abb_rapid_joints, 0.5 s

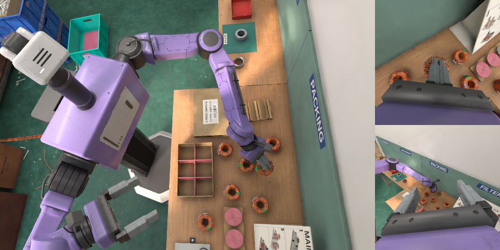R joints 146 97 83 133 111 65 -39, 378 -206 581, 58 76 -29, 81 -51 29, 94. L joints 82 33 80 90 37 49 38, 649 56 150, 62 -30 -73, -44 -90 0, 3. Torso joints 813. Base. Camera 582 -177 1165, -26 27 -92, 92 35 -16
T_ROB_R: MoveAbsJ [146.2,96.8,83.0,132.9,111.2,64.6,-39.0], vmax, fine, tool0;
T_ROB_R: g_MoveTo 94.0;
T_ROB_L: MoveAbsJ [81.8,32.9,80.3,90.0,36.7,49.4,37.6], vmax, fine, tool0;
T_ROB_L: g_MoveTo 3.4;
Set_torso [813.4];
Set_base [0.0,0.0,0.0];

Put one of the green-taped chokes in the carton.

T_ROB_R: MoveAbsJ [146.2,96.9,83.1,132.9,111.2,64.7,-39.0], vmax, fine, tool0;
T_ROB_L: MoveAbsJ [82.2,29.8,77.3,108.3,17.6,65.8,54.5], vmax, fine, tool0;
T_ROB_L: g_MoveTo 9.0;
